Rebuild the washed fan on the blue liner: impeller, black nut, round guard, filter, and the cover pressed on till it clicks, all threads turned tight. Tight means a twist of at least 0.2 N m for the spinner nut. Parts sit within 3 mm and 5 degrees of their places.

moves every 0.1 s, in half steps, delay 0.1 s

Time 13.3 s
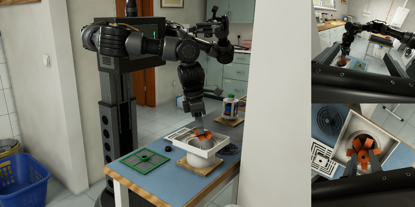C519 R538605462519598500499500400029e465522462 L548519548450507414413502550110e603559645

R500536500
hold
hold
hold
hold
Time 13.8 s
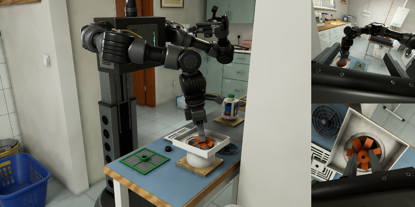C519 R539611462520598499498500400029e467527463 L548519548450507414413502550110e603559645

hold
R499506499500486500500
R497512500500470500500
R497518500500460500500
R499518501500460500500
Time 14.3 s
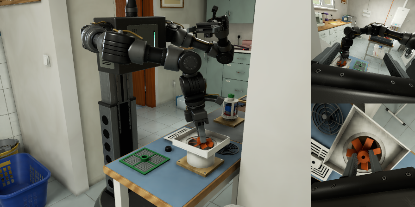C519 R539613462520598502512500401029e467527463 L548519548450507414413502550110e603559645

R500518500500460500500
R501516501501462499500
R499514501500462500500
R499512501500460500500
R499510501500460500500
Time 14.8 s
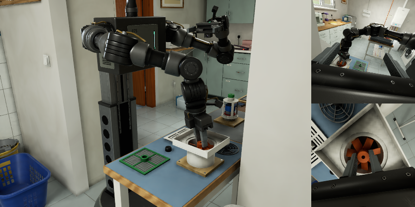C519 R539617462518598509545500411029e469528464 L548519548450507414413502550110e603559645

R499510501500464500500
R500508500500478500500
R500506500500490500500
hold
hold
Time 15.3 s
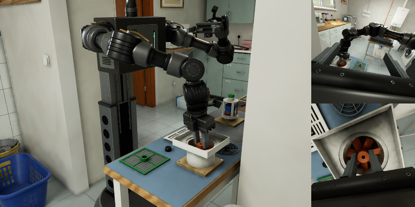C519 R539618462516598512563500423029e472527466 L548519548450507414413502550110e603559645

R500510500500486500500
R499516501500470500500
R499520501500462500500
R500524500500464500500
R500528500500476500500
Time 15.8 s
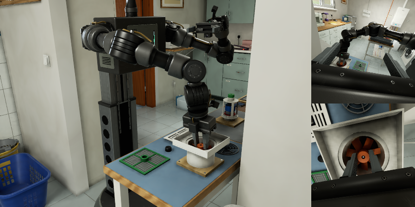C519 R538620462513598515578499437029e474527467 L548519548450507414413502550110e603559645

R500528500
R500528500
R500526500
R500524500
R500528500
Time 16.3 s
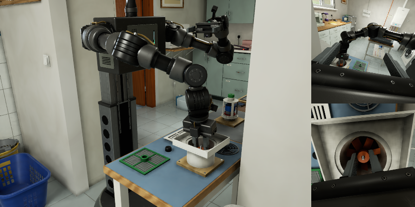C519 R538623462512598516582499443029e476529468 L547519548450507414413502550110e603559645

hold
hold
R500528500500502503500
hold
hold
R500516500
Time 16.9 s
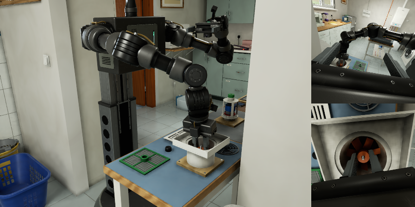C519 R539623462512598516582499443029e477529469 L547519549450507414413502550110e603559645

R500506500501502501514
R500500500
R500496500
hold
hold
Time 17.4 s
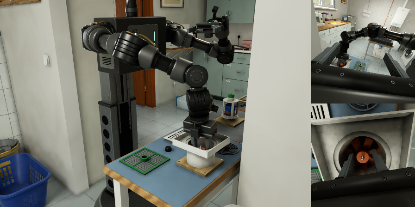C519 R539623462512598516582500443043e476529468 L548519547450507414413501550110e603559645

hold
hold
R500502500
hold
hold
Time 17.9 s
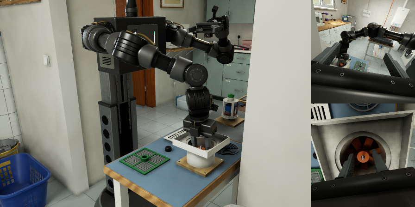C519 R539623462512598516582500443043e476529468 L548519548450507414413502550110e603559645

hold
R500466500
R499432501499500501507
R490406510
R473406523497502503500
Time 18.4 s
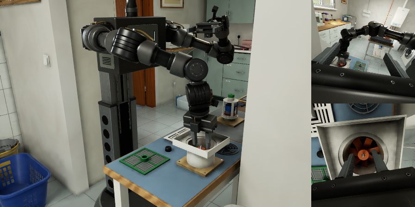C519 R539616462512598516582500442043e475524467 L548519548450507414413501550110e603559645

R448428544494506506500
R426460562490510510500
R415484573488510511500
R417498573490510510500e458486485
R426532565490510510500
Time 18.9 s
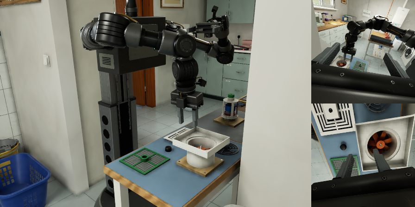C519 R525601474507599508578500438050e462513462 L548519548450507414414502550110e603559645

R438566554491508508500
R455594540494506508500
R471604525497504506500
R480592516497504503500
R484572512
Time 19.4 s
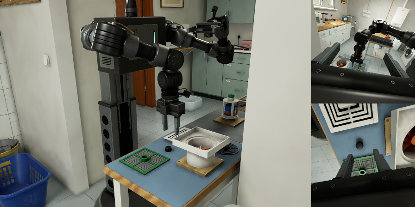C519 R511617486501600501574500433050e461522461 L548519548450507414413502550110e603559645

R491538508499502501500
R496514504
hold
hold
hold
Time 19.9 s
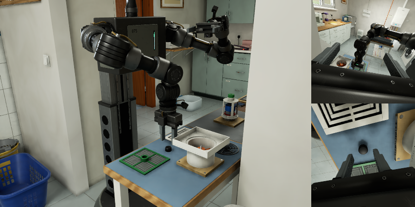C519 R509627488500600500573500432050e462529461 L548519548450507414413502550110e603559645

R500520500
R500540500
R500546500
R501534499500500500460
R501520501500500500460
